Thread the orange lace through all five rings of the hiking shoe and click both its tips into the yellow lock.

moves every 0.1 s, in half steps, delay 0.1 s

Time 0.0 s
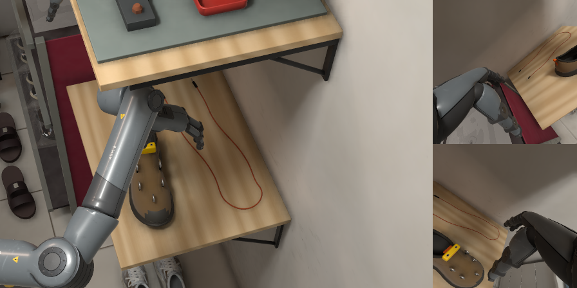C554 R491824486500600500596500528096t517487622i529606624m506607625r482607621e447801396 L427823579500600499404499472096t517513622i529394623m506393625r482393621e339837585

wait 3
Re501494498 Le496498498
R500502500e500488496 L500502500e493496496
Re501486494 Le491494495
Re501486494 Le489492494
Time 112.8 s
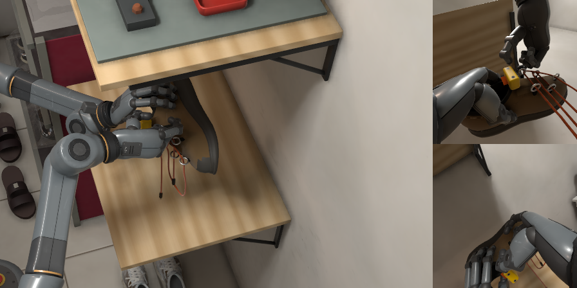C554 R487802484533534588594500465021t517521608i526572609m506544575r487540567e427823371 L489817500600506492494600500058t517491624i527419625m506414625r484412621e366844550

R496496492 Li500527494r494506500
R494492484 Li500527494r494506500
R490488472 Li500527494r494506500
R483484460 Li500527494r494506500
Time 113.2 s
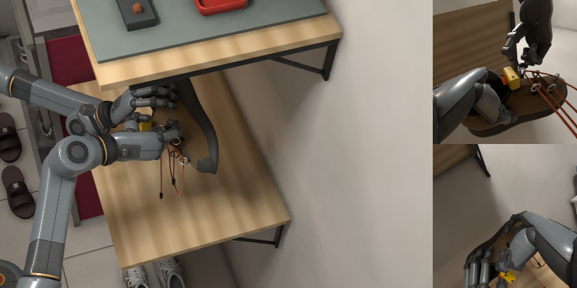C554 R486801480533534588594500465021t517521608i526572609m506544575r487540567e425822368 L490817500600506492494600500058t517491624i527419625m506414625r484412621e366844550

R480480454 Li500527494r494506500
R481480452e470474454 Li500527494r494506500
R483484460e473476461 Li500527494r494506500
R489488473e480486475 Li500527494r494506500
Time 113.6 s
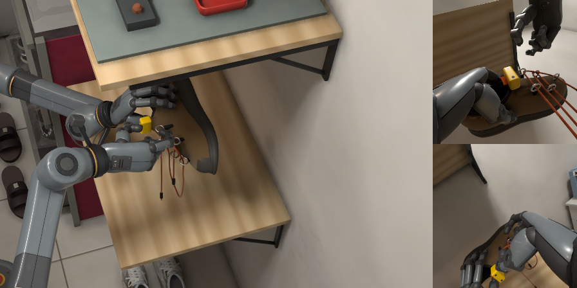C554 R482797471533534588594500465021t517521608i526572609m506544575r487540567e419817359 L489817499600506492494600500058t517491624i527419625m506414625r484412621e366844550

R493494486e488492485 Li500527494r494506500
Li500527494r494506500
Li500527494r494506500
Li500527494r494506500
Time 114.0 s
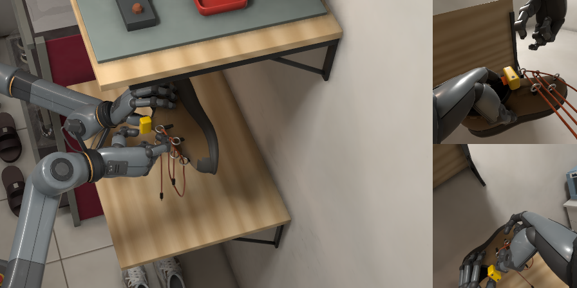C554 R481796469533534588594500465021t517521608i526572609m506544575r487540567e417816357 L489817500600506492494600500058t517491624i527419625m506414625r484412621e366844550

Li500527494r494506500
Li500527494r494506500
Ri500500501 Li500527494r494506500
Rt500498504i500504506 Li500527494r494506500
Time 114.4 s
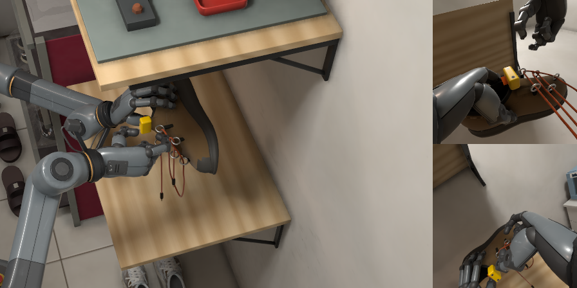C554 R481796469533534588594500465021t517521607i526572609m506544575r487540567e417816357 L489817499600506492494600500058t517491624i527419625m506414625r484412621e366844550

Rt500488512i501515514 Li500527494r494506500
Rt499475515i502526514 Li500527494r494506500
Rt500471510i502525509 Li500527494r494506500
Rt500478503 Li500527494r494506500
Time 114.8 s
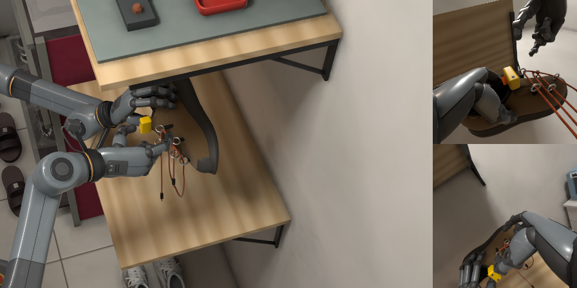C554 R481796469533534588594500465055t516499623i528598625m506544575r487540567e417816357 L489817499600506492494600500058t517491624i527419625m506414625r484412621e366844550

Ri501508499 Li500527494r494506500
Rt500495499 Li500527494r494506500
Li500527494r494506500
Li500527494r494506500
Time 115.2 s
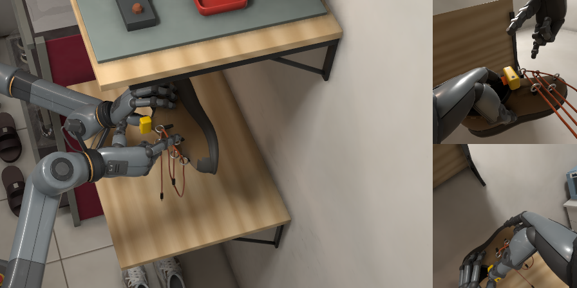C554 R481796469533534588594500465070t517488622i529605624m506544575r487540567e417816357 L489817499600506492494600500058t517491624i527419625m506414625r484412621e366844550

Li500527494r494506500
Li500527494r494506500
Li500527494r494506500
Li500527494r494506500
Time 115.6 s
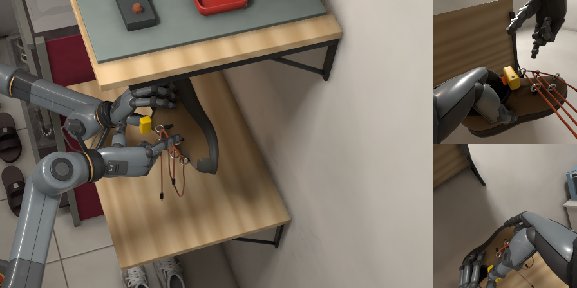C554 R481796469533534588594500465071t517487622i529605624m506544575r487540567e417816357 L489817499600506492494600500058t517491624i527419625m506414625r484412621e366844550

Li500527494r494506500
Li500527494r494506500
Li500527494r494506500
Li500527494r494506500
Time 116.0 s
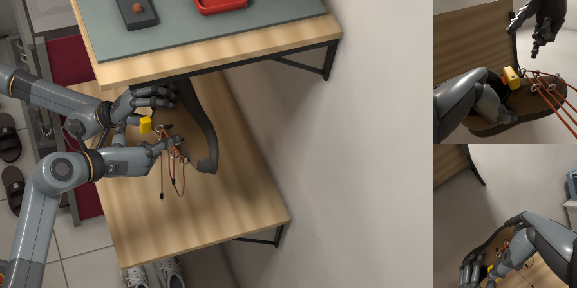C554 R481796469533534588594500465071t517487622i529605624m506544575r487540567e417816357 L489817499600506492494600500058t517491624i527419625m506414625r484412621e366844550

Li500527494r494506500
Lt506449484i500527494r494506500
Li500527494r494506500
Li500527494r494506500
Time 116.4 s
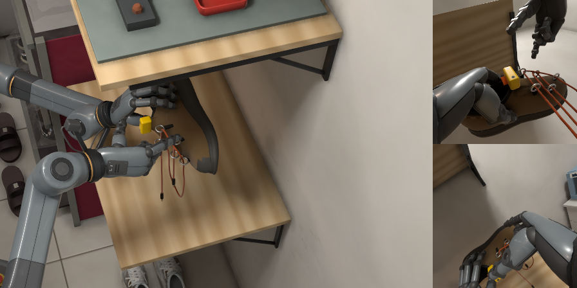C554 R481796469533534588594500465071t517487622i529605624m506544575r487540567e417816357 L489817499600506492494600500058t517491624i527419625m506414625r484412621e366844550

Li500527494r494506500
Li500527494r494506500
Li500527494r494506500
Li500527494r494506500
Li500527494r494506500
Li500527494r494506500
Li500527494r494506500
Li500527494r494506500
Li500527494r494506500
Li500527494r494506500
Li500527494r494506500
Li500527494r494506500
Li500527494r494506500
Li500527494r494506500
Li500527494r494506500
Li500527494r494506500
Li500527494r494506500
Li500527494r494506500
Li500527494r494506500
Li500527494r494506500
Lt507449483i500527494r494506500
Li500527494r494506500
Li500527494r494506500
Li500527494r494506500
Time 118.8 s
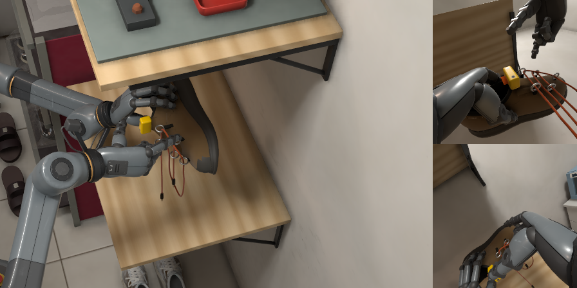C554 R481796469533534588594500465071t517487622i529605624m506544575r487540567e417816357 L489817499600506492494600500058t518491624i527419625m506415625r484412621e366844550

Li500527494r494506500
Li500527494r494506500
Li500527494r494506500
Li500527494r494506500
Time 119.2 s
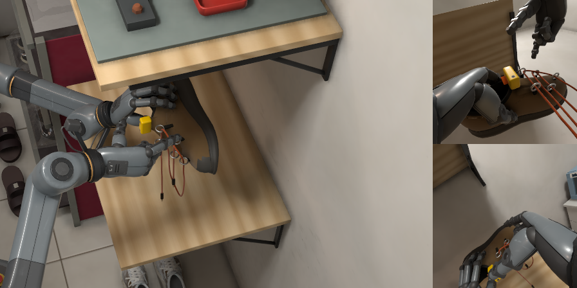C554 R481796469533534588594500465071t517487622i529605624m506544575r487540567e417816357 L489817499600506492494600500058t518491624i527419625m506415625r484412621e366844550

Li500527494r494506500
Li500527494r494506500
Lt505449484i500527494r494506500
Li500527494r494506500
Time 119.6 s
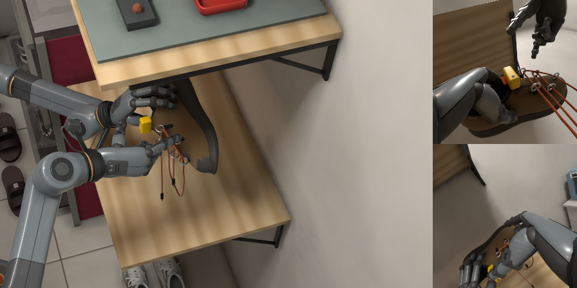C554 R481796469533534588594500465071t517487622i529605624m506544575r487540567e417816357 L489817499600506492494600500058t518491624i527419625m506415625r484412621e366844550

Li500527494r494506500
Li500527494r494506500
Li500527494r494506500
Li500527494r494506500
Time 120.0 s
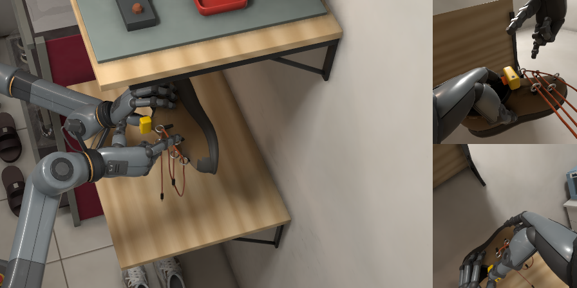C554 R481796469533534588594500465071t517487622i529605624m506544575r487540567e417816357 L489817499600506492494600500058t517491624i527419625m506415625r484412621e366844550

Li500527494r494506500
Li500527494r494506500
Li500527494r494506500
Li500527494r494506500
Li500527494r494506500
Li500527494r494506500
Li500527494r494506500
Li500527494r494506500
Li500527494r494506500
Li500527494r494506500
Li500527494r494506500
Li500527494r494506500
Li500527494r494506500
Li500527494r494506500
Li500527494r494506500
Li500527494r494506500
Li500527494r494506500
Li500527494r494506500
Li500527494r494506500
Li500527494r494506500
Li500527494r494506500
Li500527494r494506500
Li500527494r494506500
Li500527494r494506500
Li500527494r494506500
Li500527494r494506500
Li500527494r494506500
Li500527494r494506500
Li500527494r494506500
Li500527494r494506500
Li500527494r494506500
Li500527494r494506500
Li500527494r494506500
Li500527494r494506500
Li500527494r494506500
Li500527494r494506500
Li500527494r494506500
Li500527494r494506500
Li500527494r494506500
Li500527494r494506500
Li500527494r494506500
Li500527494r494506500
Li500527494r494506500
Li500527494r494506500
Li500527494r494506500
Li500527494r494506500
Li500527494r494506500
Li500527494r494506500
Li500527494r494506500
Li500527494r494506500
Li500527494r494506500
Li500527494r494506500
Li500527494r494506500
Li500527494r494506500
Li500527494r494506500
Li500527494r494506500
Li500527494r494506500
Li500527494r494506500
Li500527494r494506500
Li500527494r494506500
Li500527494r494506500
R498498499t500509502i500498501 Li500527494r494506500
R501500491t500515502i499492501 Li500527494r494506500
R506504480t500518501i499489501 Li500527494r494506500
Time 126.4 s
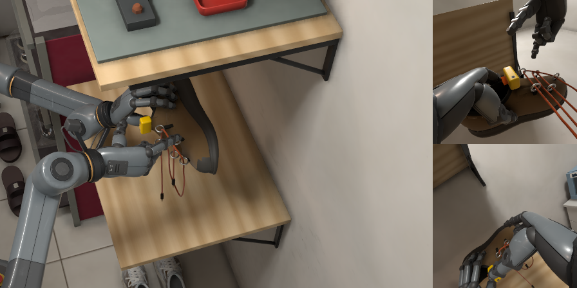C554 R482796468533534588594500465062t517494623i529602625m506544575r487540567e417816356 L489817500600506492494600500058t517491624i527419625m506415625r484412621e366844550

R510514466499502504500t500513500i499489500 L498498499500498500500i500527494r494506500
R516524453498502506500t500511500i499488500 Li500527494r494506500
R521534442496502509500t500512500i499488500 L499500497497496501500i500527494r494506500
R525546437493504514500t500516500i499487500e457480464 L501502498496494502500i500527494r494506500
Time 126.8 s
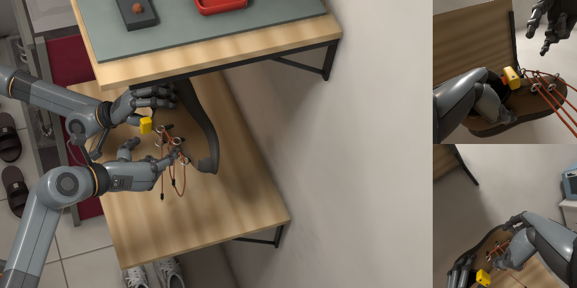C554 R485802459532537587593504464038t517511624i527587625m506544575r487540567e409815350 L490817500600507494493600499058t517491624i527419625m506415625r484412621e366845549

R522562445491506518500t500514500i499488500e467480474 L501506498497494505500i500527494r494506500
R519574460490506519500i499488500e481488485 L500508500497492505500i500527494r494506500
R516582479490506519500t500505500i499488500e496496495 L500508500494490506500i500527494r494506500
R513588492490506519500t501498500i500497500m500500499r500500499 L501508498494490506500i500527494r494506500
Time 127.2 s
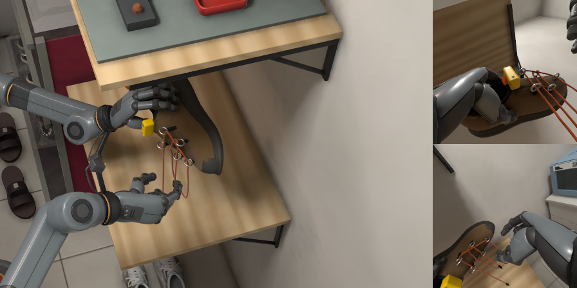C554 R490818450529548583591514460017t517524624i526572625m506544575r487540567e404812347 L490820500599511500489599496058t517491624i527419625m506415625r484412621e364849544

R509592504490506519500t500498500i500499500m500501500 L502510497496490507500i500527494r494506500
R509592515492504519500t500499500i500499500m500501500 L501508498497490505500i500527494r494506500
R509586523492504516500t500505499i499493499m500500499 L500506500497492505500i500527494r494506500
R508578527491504513500t500502500i500498500m500499500e527534532 L501506498497492505500i500527494r494506500
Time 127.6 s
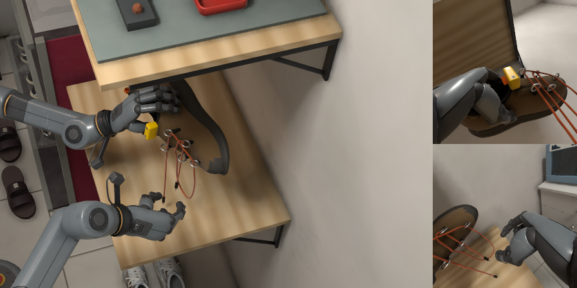C554 R493838452525556579586524456017t517523623i525569625m506544575r487540566e408819352 L491822500598517506484598493058t517491624i527419625m506415625r484412621e363852538

R509564534493502510500t500503500i500498500e527532535 L499502497496494502500i500527494r494506500
R511552538497502508500t500507499i499494499m500500498r500500499e524536540 L498502499497496501500i500527494r494506500
R513538542t500501500i500498500m500501500r500500501e523534541 Li500527494r494506500
R512530544t500499500i500501500m500500501r500500501e523530541 Li500527494r494506500
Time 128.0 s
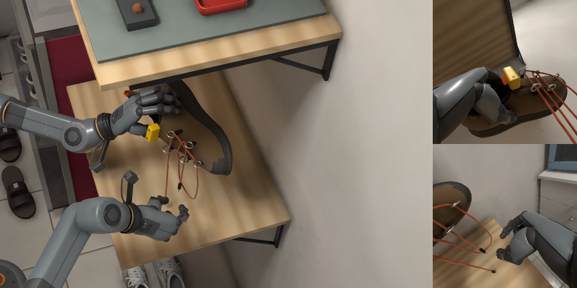C554 R495850460523560577584528454008t517529623i525563624m506544573r487540566e414826360 L491823499598519509482598490058t517491624i527419625m506415625r484412621e363854534

R510522540 Li500527494r494506500
R507516533 Li500527494r494506500
R505510522 Li500527494r494506500
R502504511 Li500527494r494506500
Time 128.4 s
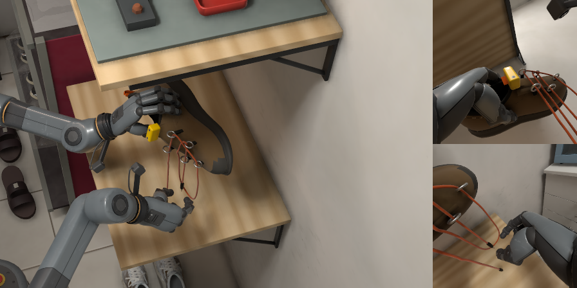C554 R498855467523560577584528453013t517526623i525567625m506543575r487540567e417831367 L491823500598519509482598490058t517491624i527419625m506415625r484412621e363854534

R499502504 Li500527494r494506500
R499500502 Li500527494r494506500
Li500527494r494506500
Li500527494r494506500
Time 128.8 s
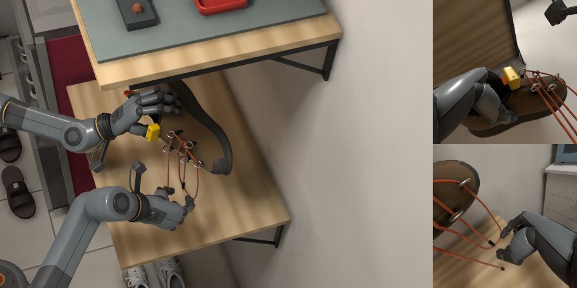C554 R498855468523560577584528453013t517526623i525567625m506543575r487540567e418831367 L491823499598519509482598490058t517491624i527419625m506415625r484412621e363854535

Li500527494r494506500
Li500527494r494506500
Li500527494r494506500
Rt500501500i500499500 Li500527494r494506500
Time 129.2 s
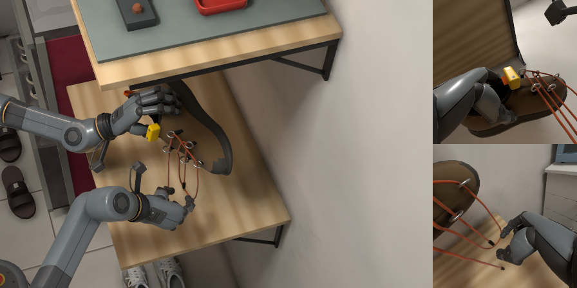C554 R498855468523560577584528453013t517526623i525567625m506543575r487540567e418831367 L491823499598519509482598490058t517491624i527419625m506415625r484412621e363854535

R501496503 Li500527494r494506500
R500492507t500506499i499495499m500500498r500500498 Li500527494r494506500
R501490513t500503500i500497500m500500499r500499500 Li500527494r494506500
R505488518t500503499i500497499r500500499 Li500527494r494506500
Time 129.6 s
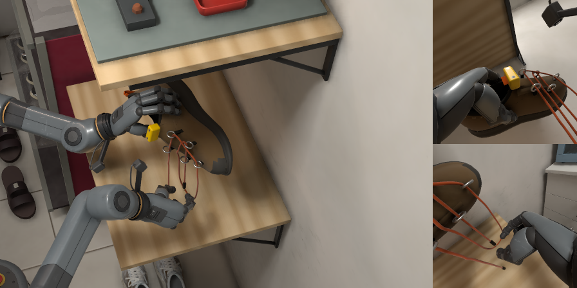C554 R498854470523560577584528453008t517529623i525564624m506544574r487540566e419832369 L491823499598519509482598490058t517491624i527419625m506415625r484412621e363854535

R507490519t500498501i500501501m500500501r500500501 Li500527494r494506500
R504494519t500501500i500499500 Li500527494r494506500
R503496514t500505499i499494499m500500498r500500498 Li500527494r494506500
R500498507t500501500i500499500m500501500r500500501 Li500527494r494506500
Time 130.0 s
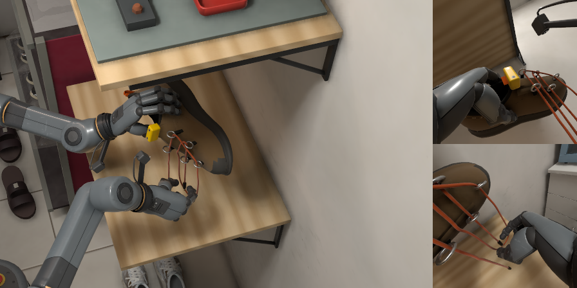C554 R500852473523560577584528453006t517530623i525562624m506544575r487540566e421832372 L491823500598519509482598490058t517491624i527419625m506415625r484412621e363854535

Rt500499501i500502501r500500501 Li500527494r494506500
R499498502t500497501m500500501r500500501 Li500527494r494506500
Li500527494r494506500
Li500527494r494506500
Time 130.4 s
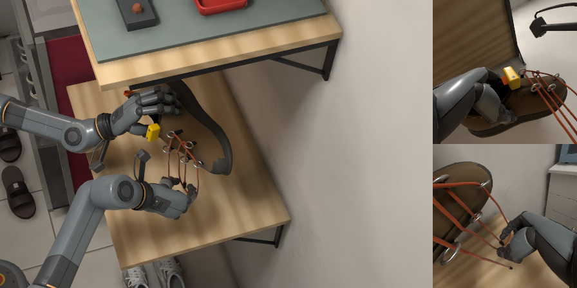C554 R500852474523560577584528453008t517529624i525564625m506544575r487540567e421832373 L491823499598519509482598490058t517491624i527419625m506415625r484412621e363854535

Li500527494r494506500
Rt500501500i500497500 Li500527494r494506500
Rt500505500i499494500 Li500527494r494506500
Ri499493499 Li500527494r494506500
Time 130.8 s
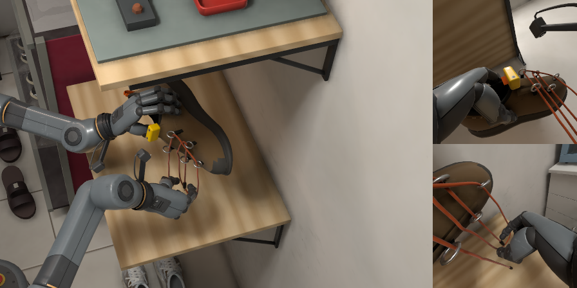C554 R500852474523560577584528453006t517530624i525562625m506544575r487540567e421832373 L491823499598519509482598490058t517491624i527419625m506415625r484412621e363854535

Rt500505500i499493499 Li500527494r494506500
Rt500504500i500494500 Li500527494r494506500
Rt500504500 Li500527494r494506500
Rt500501500i500498500 Li500527494r494506500
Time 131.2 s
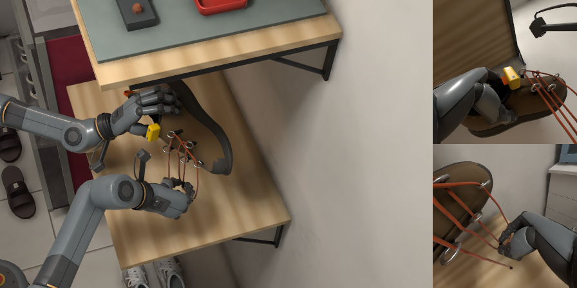C554 R500852474523560577584528453000t517535624i524555626m506544575r487540567e421832373 L491823499598519509482598490058t517491624i527419625m506415625r484412621e363854535

Rt501508497i499491496m500500499r500500499 Li500527494r494506500
Rt502516494i499484492m500500497r500500497 Li500527494r494506500
Rt503520492i499481490 Li500527494r494506500
Rm500500497r500500497 Li500527494r494506500
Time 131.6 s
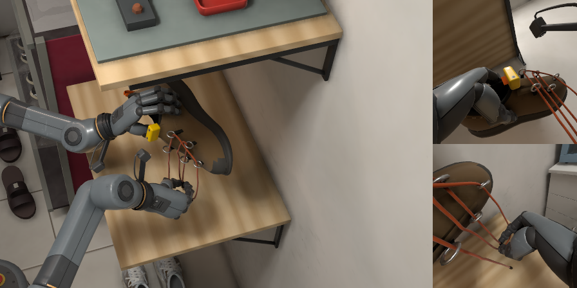C554 R500852474523560577584528453000t515537623i524553624m506544572r487540564e421832373 L491823499598519509482598490058t517491624i527419625m506415625r484412621e363854535

Rt505519493i498482491m500500497r500500497 Li500527494r494506500
Rm500500497r500500497 Li500527494r494506500
Rt507519493m500500497r500500497 Li500527494r494506500
Li500527494r494506500
Rm500500497r500501497 Li500527494r494506500
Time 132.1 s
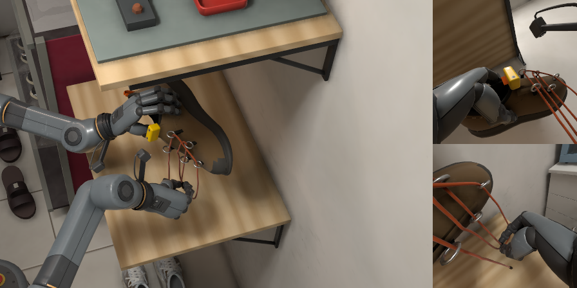C554 R500852474523560577584528453000t514538622i524552624m506544568r487540560e421832373 L491823499598519509482598490058t517491624i527419625m506415625r484412621e363854535

R494496494499498497500 L498494499i500527494r494506500
R489492488502498494500 L498492499i500527494r494506500
R479484477507498490500m500500497r500501498 L497488501i500527494r494506500
R467476466510496485500e461494450 L496486499i500527494r494506500
